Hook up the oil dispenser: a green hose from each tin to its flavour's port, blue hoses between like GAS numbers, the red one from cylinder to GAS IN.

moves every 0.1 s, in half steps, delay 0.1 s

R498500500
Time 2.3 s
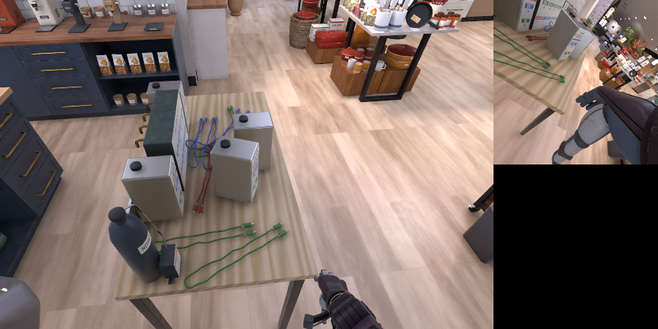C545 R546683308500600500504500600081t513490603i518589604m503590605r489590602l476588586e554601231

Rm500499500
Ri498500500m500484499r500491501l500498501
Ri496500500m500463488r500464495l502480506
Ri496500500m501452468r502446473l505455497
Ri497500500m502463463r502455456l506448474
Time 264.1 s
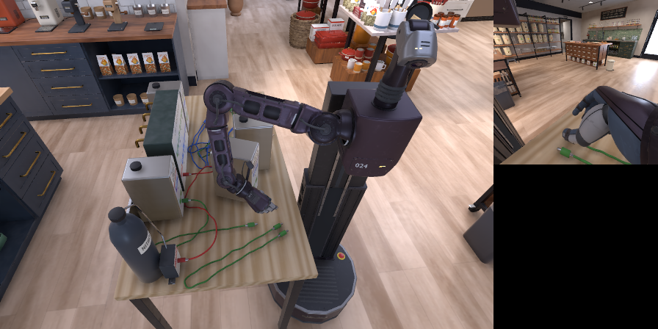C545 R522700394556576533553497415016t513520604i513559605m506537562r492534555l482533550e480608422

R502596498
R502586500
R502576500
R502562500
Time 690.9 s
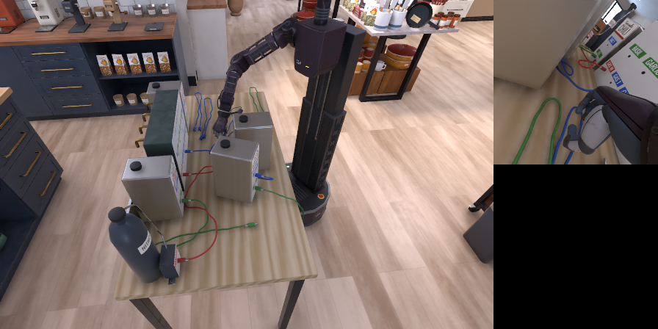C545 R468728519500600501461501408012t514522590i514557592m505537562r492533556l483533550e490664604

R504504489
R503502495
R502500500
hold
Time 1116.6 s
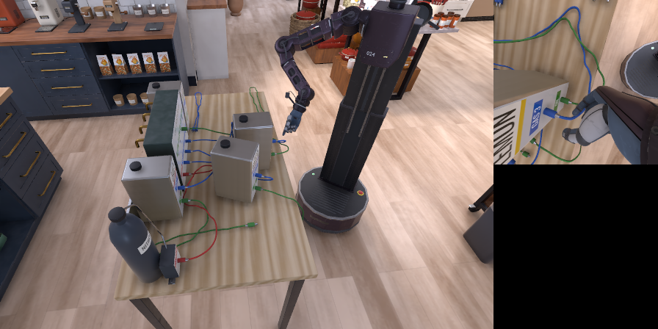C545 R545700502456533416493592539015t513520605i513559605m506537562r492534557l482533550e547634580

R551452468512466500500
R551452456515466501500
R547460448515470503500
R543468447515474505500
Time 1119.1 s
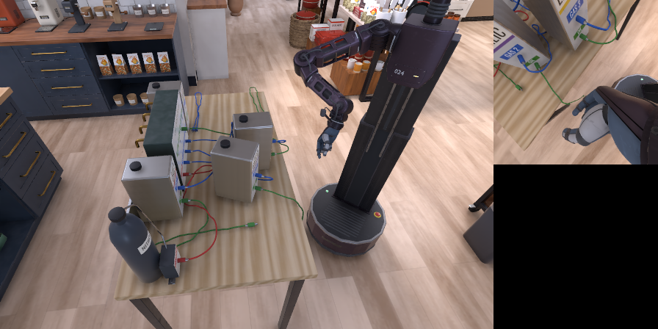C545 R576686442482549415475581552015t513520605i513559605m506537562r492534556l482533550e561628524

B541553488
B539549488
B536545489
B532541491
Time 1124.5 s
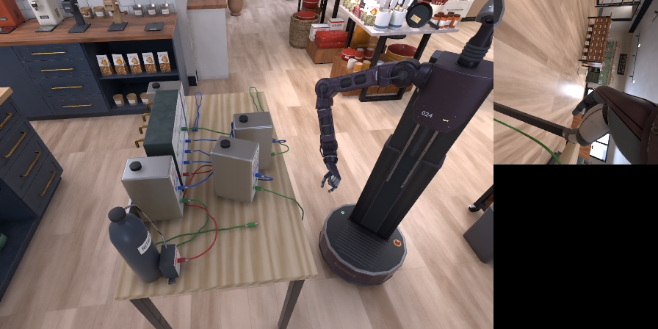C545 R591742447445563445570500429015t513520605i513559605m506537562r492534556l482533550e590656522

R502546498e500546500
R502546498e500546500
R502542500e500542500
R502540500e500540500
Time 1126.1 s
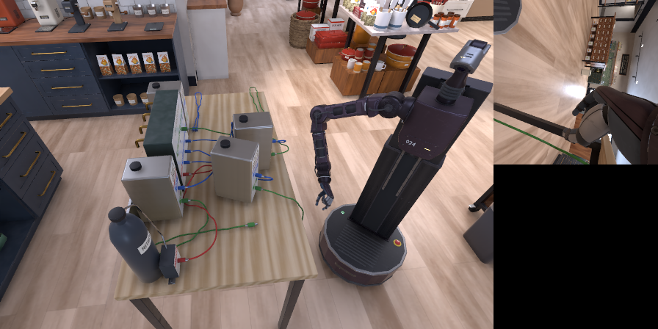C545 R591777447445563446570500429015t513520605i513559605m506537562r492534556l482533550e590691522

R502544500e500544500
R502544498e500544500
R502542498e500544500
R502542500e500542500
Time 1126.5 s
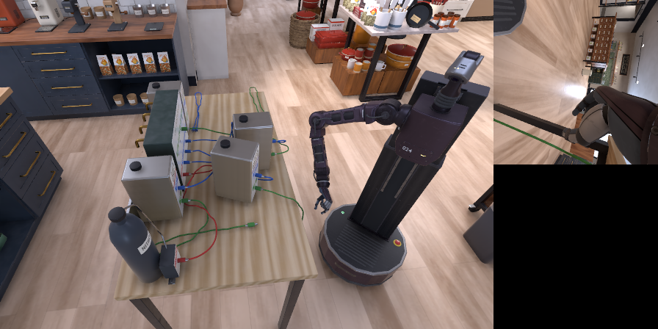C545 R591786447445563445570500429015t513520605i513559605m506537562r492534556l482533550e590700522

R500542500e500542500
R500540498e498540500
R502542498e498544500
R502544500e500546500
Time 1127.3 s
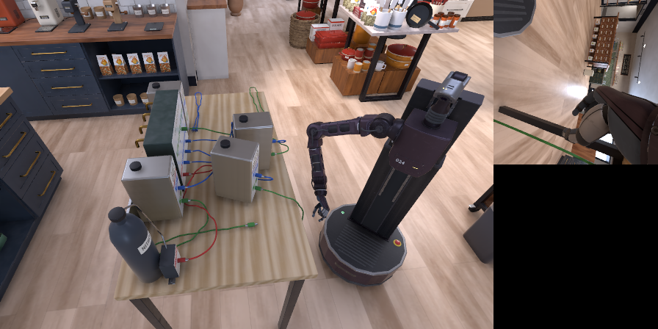C545 R591803447445563446570500429015t513520605i513559605m506537562r492534556l482533550e590717523

R500512498e500514500
hold
R502502500
hold
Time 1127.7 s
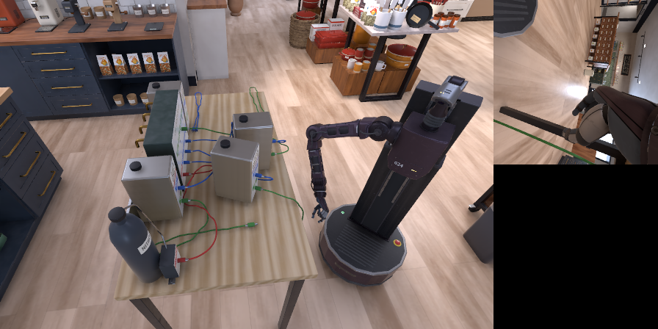C545 R591805447445563446570500429015t513520605i513559605m506537562r492534556l482533550e590720523

hold
R502502500
R502506500e500506500
R502512500e500514500
R502520498e500522500
R500528498e500528500
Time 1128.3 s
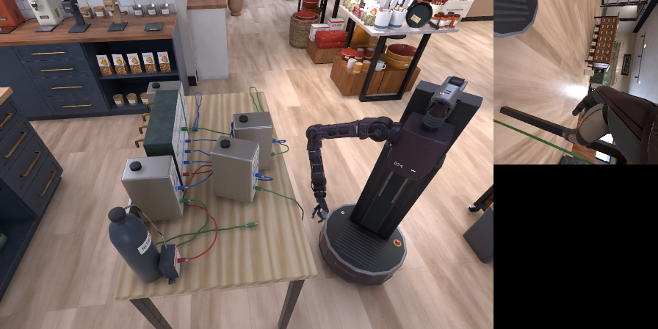C545 R591806447445563446570500429015t513520605i513559605m506537562r492534556l482533550e590721523

R500536498e500536498
R502544500e500542498
R502550500e502548498
R502552500e502550498
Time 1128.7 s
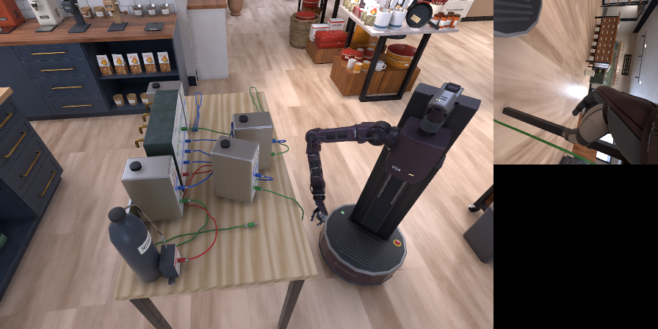C545 R591813447445563446570500429015t513520605i513559605m506537562r492534556l482533550e590728523

R502548498e500548498
R502546498e500546500
R502544500e500546500
R500544500e500544500
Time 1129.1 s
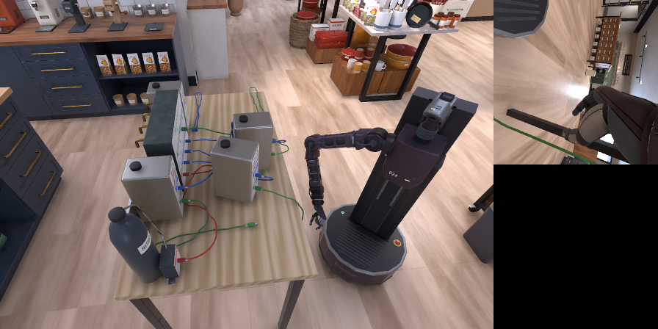C545 R591823447445563445570500429015t513520605i513559605m506537562r492534556l482533550e590738522

R500544500e500544500
R500546498e500546498
R502542500e500544500
R502544500e500544500
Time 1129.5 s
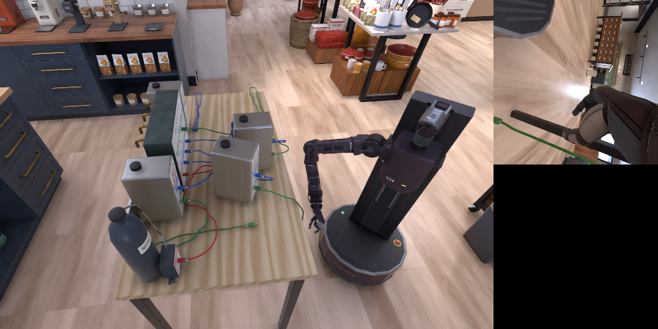C545 R591833447445563446570500429015t513520605i513559605m506537562r492534556l482533550e590747522

R502544500e500544500
R500542498e500544500
R500544498e500544500
R502544500e500544500
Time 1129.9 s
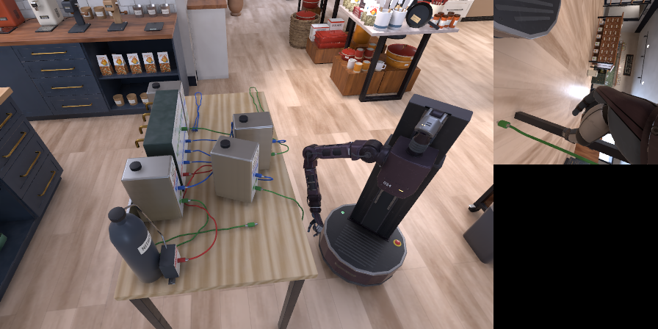C545 R591841447445563445570500429015t513520605i513559605m506537562r492534556l482533550e590756522

R502542500e500544500
R502544500e500544500
R500544500e500544500
R500542498e500544500
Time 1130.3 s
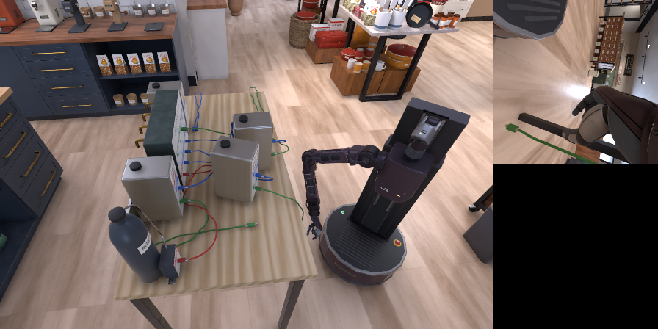C545 R591851447445563446570500429015t513520605i513559605m506537562r492534556l482533550e590765522

R500542500e500544500
R502542500e500542500
R502540500e500542500
R502540498e500542500
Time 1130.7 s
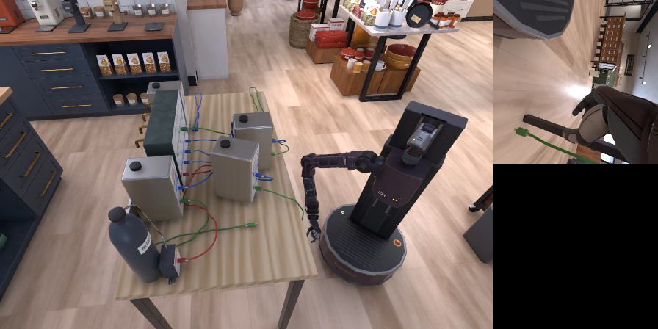C545 R591859447445563446570500429015t513520605i513559605m506537562r492534556l482533550e590774522

R500542500e500544498
R500544500e500544498
R500542500e500542500
R502542500e500544500
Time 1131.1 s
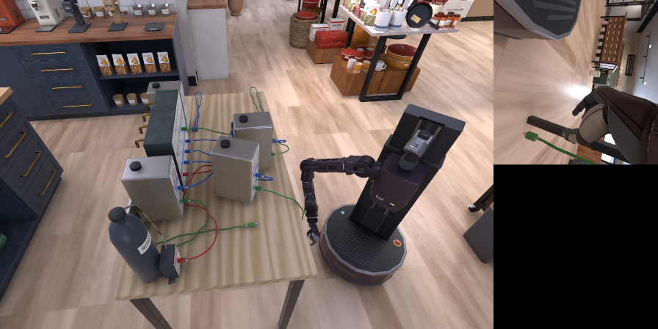C545 R591868447445563446570500429015t513520605i513559605m506537562r492534556l482533550e590783522

R502544500e500546500
R500544498e500546500
R500544498e500544498
R500542500e500542498
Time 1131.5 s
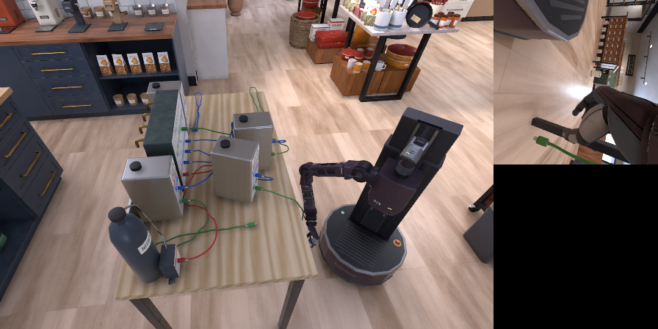C545 R591877447445563445570500429015t513520605i513559605m506537562r492534556l482533550e590792522

R502538500e500540500
R502532500e498536502
R500526500e497530505
R500516500e498522502
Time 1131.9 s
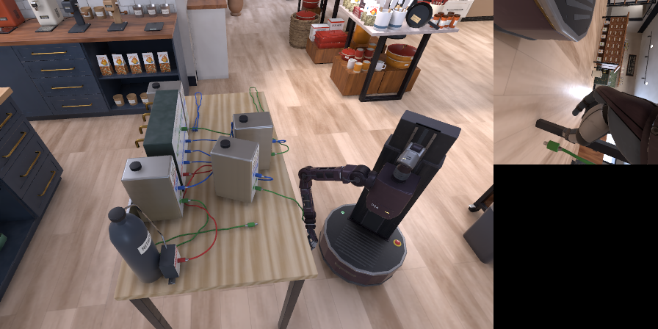C545 R591885447445563446570500429015t513520605i513559605m506537562r492534556l482533550e590800523

R500508500e500510500
hold
hold
hold
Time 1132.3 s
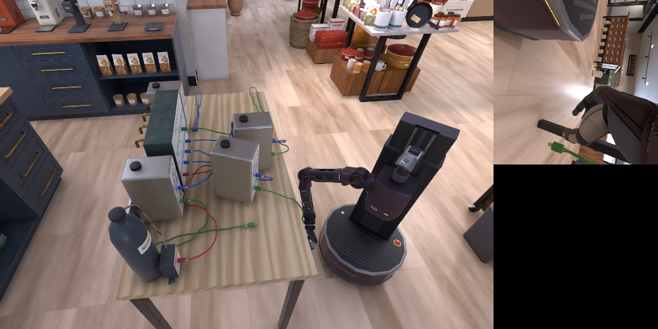C545 R591887447445563446570500429015t513520605i513559605m506537562r492534556l482533550e590802523

R490502492500500502500
R478504482501500504500
R464506472499500506500
R455508466499500506500
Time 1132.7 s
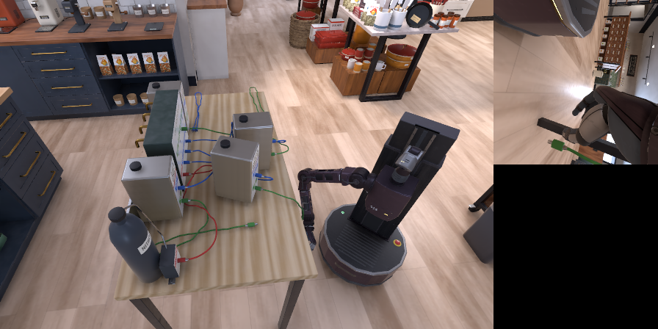C545 R588888445444562446570501429015t513520605i513559605m506537562r492534556l482533550e590803522

R450510463501500506500
R448510463502500508500
R457508469
R471504477501500504500
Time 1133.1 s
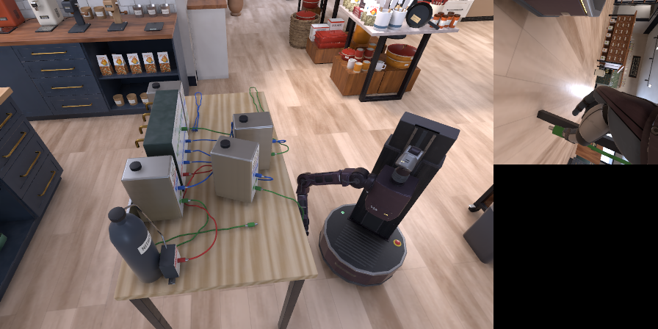C545 R578890438441560445570504429015t513520605i513559605m506537562r492534556l482533550e588806516

R486502489
hold
R500500500
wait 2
R497506494
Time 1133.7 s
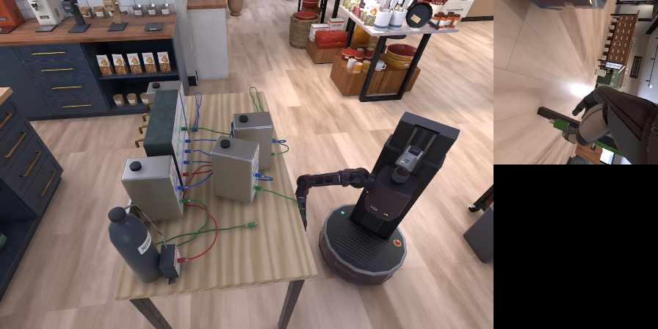C545 R575890435440559446570505429015t513520605i513559605m506537562r492534556l482533550e588807513

R493514487498502500500
R488520478
R483520475
R481514475
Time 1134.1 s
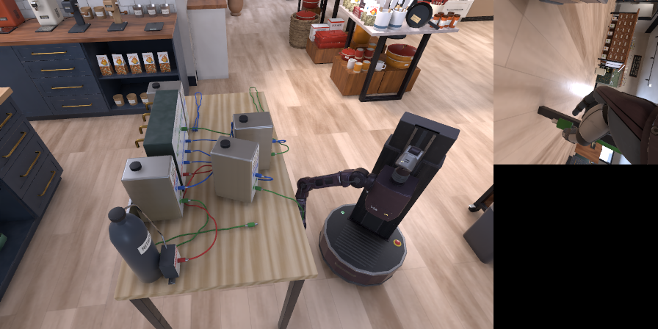C545 R573893432440558445570504428015t513520605i513559605m506537562r492534556l482533550e588809510

R484506481
R487502486
R492500491
R497500494
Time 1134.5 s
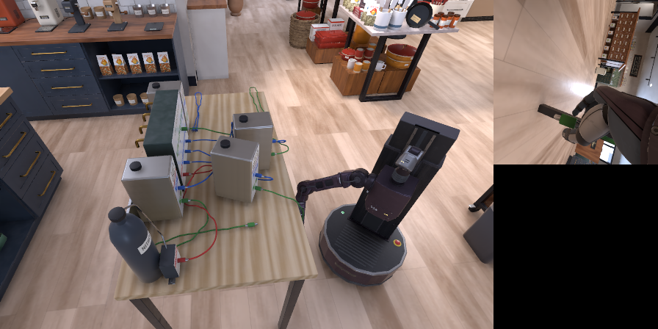C545 R570895429440558446570505428015t513520605i513559605m506537562r492534556l482533550e587811505

hold
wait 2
R498500498
R497500496
R497500494
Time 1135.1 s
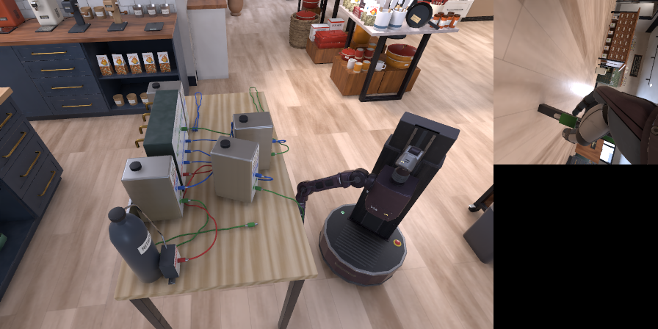C545 R569895428440558446570505428015t513520605i513559605m506537562r492534556l482533550e587811504

R499502496
hold
R500500500
hold
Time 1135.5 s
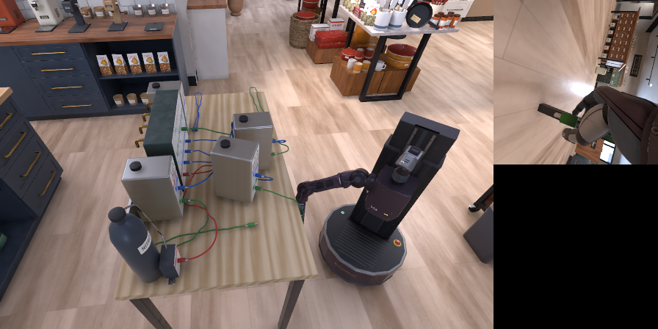C545 R569895428440558446569505428015t513520605i513559605m506537562r492534556l482533550e587812503

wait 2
Rt500505500i500495500
hold
Rt500505500i500495500
Rt499505500i500495500
Rt499505500i500495500
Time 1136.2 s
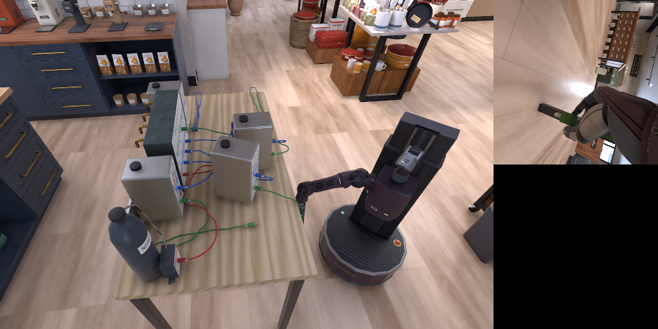C545 R569895428440558446569505428009t513524605i513555605m506537562r492534556l482533550e587811503

Rt500505500i501495500
Rt500505500i501494500
Rt500502500i500496500
Rt501510497i501490497m500500499r500500499l500500499
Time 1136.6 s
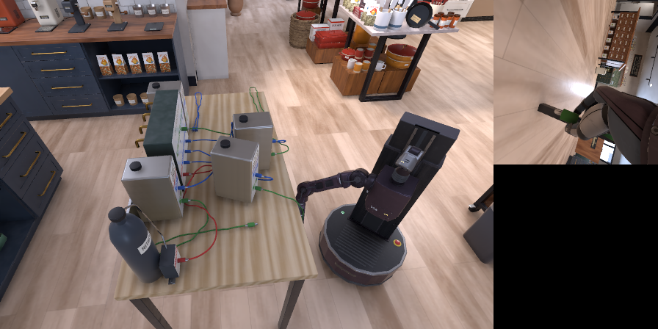C545 R569895428440558446569505428002t513529605i514550606m506537562r492534556l482533550e587811503

Rt502517494i503484494m500500497r500500497l500500498
R502498500
R509494502t502518493i503484493m500500497l501500498
R518490509t502518493i501483492m500500497r500500498l501500498
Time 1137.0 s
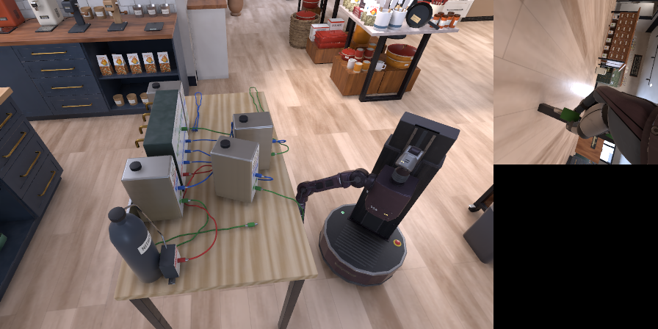C545 R569895428440558446570505428000t513533604i516545605m506537560r492534554l482533548e587811504

R529486513t502519492i502482491r500500498
R538482515m500500497r500500498l500500498e504492534
R540478517t503520491r500500498l500500498
R540478519i503483492m500500498r500500498
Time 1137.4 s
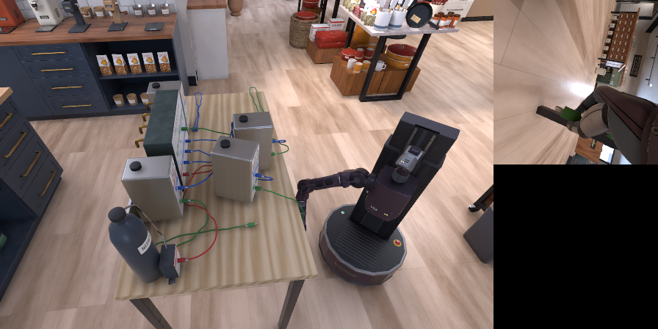C545 R574892430440559446569505428000t512534604i514543604m506537557r492534552l483533546e588811509

R540478519t503520491i503483491m500500498r500500498l500500498
R538480517i503482491m500500498r500500498
R524486510t503520491i503481490
R511494504t504521490i503481490m500501498r499501498l500501499
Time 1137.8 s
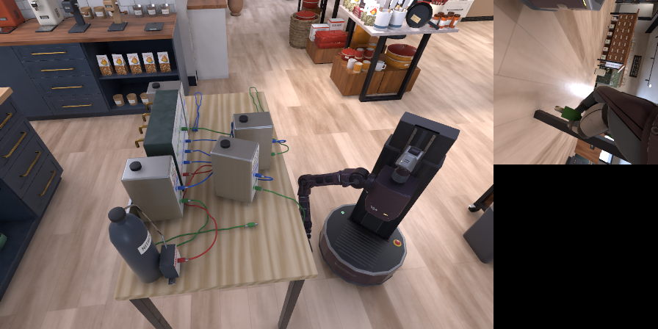C545 R582888434440559446569505428000t512535603i515543604m506537554r492533549l482533544e590809517

hold
Rt504522489i504480489
Rr500501499l500501499
Rt504523489i504479489
